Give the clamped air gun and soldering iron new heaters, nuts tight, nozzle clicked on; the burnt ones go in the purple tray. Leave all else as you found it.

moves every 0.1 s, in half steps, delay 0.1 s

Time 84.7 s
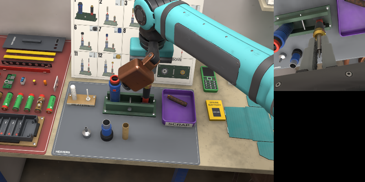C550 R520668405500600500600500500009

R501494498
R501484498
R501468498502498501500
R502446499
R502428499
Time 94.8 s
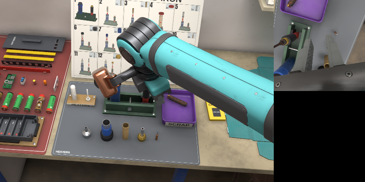C550 R526667388528595513542500409024

R480440569509526475500
R481464565506524479500
R486498552505518481500
R490528537504516485500
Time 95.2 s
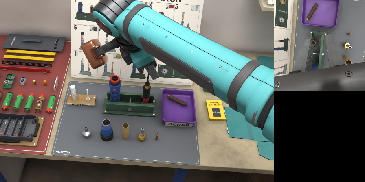C550 R523655400543589511525500403024

R497552520503510488500
R500560508502506494500
R502554501501502496500
R502542499
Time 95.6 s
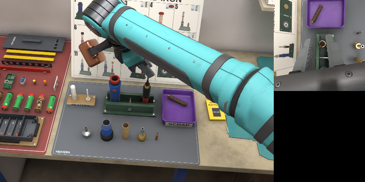C550 R521663405551586509517500402024

R501524498500500500500
hold
hold
hold
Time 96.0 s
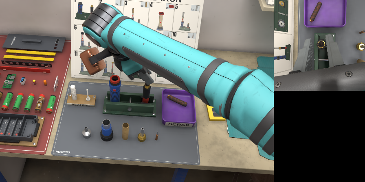C550 R521669405552585509517500401024

R502498499500500500476
hold
hold
hold
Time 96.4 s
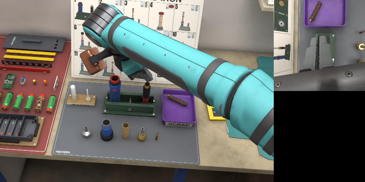C550 R521669405552585509517500401003

R500490500
R500476500
R501460498499500502500
R502446499498500506500
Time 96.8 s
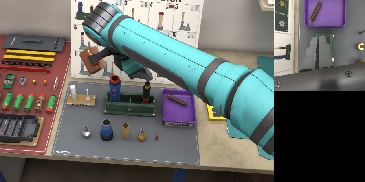C550 R521667405552585509517500401003

R507446498499502512500
R516452496497504520500
R529474491495506528500
R540500490495506534500
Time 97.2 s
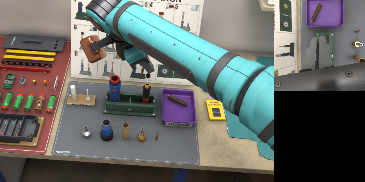C550 R522659405546588508516500401003

R544524489496506540500
R544538489495506542500
R540542488495506544500
R536544489495508544500
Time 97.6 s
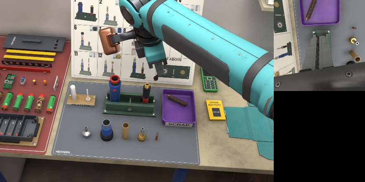C550 R529661403525597503513500401003

R534542490497508545500
R531542492497508545500
R531542492498506545500
R529542491499506543500
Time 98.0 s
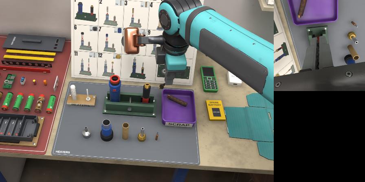C550 R535670402497600499508500400003

R529544491499508543500
R527544493499508543500
R529546493499508543500
R529546493499506543500
